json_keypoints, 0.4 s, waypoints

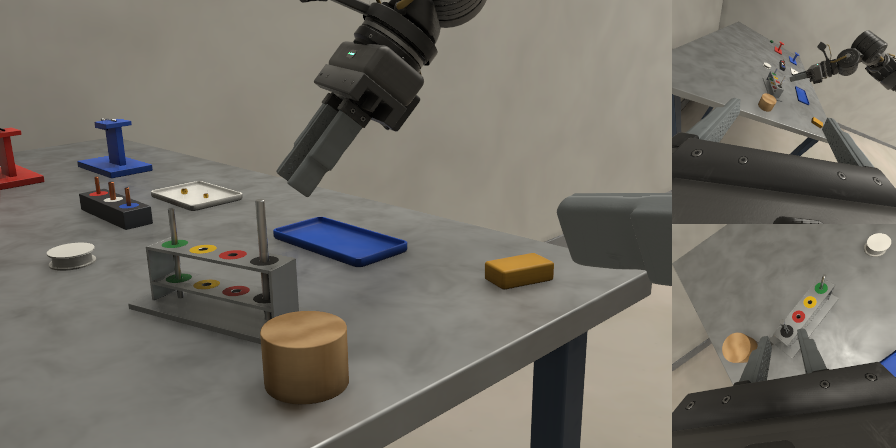R 690 -74 135, 63 16 -76, 24 -97 0, 36. L 543 301 222, 48 -86 -20, -81 -52 27, 110. Camera 674 528 271, -2 -96 -29, -100 4 -4
{"right": {"points": [614.0, -92.8, 226.7, 682.8, -46.7, 135.5, 696.4, -100.8, 135.5]}, "left": {"points": [485.3, 403.9, 245.4, 489.9, 267.6, 239.7, 595.4, 334.7, 204.1]}}

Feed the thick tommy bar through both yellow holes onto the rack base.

{"right": {"points": [651.8, -83.6, 182.2, 720.6, -37.6, 91.0, 734.2, -91.7, 91.0]}, "left": {"points": [485.9, 403.9, 245.1, 490.5, 267.7, 239.4, 596.0, 334.7, 203.7]}}
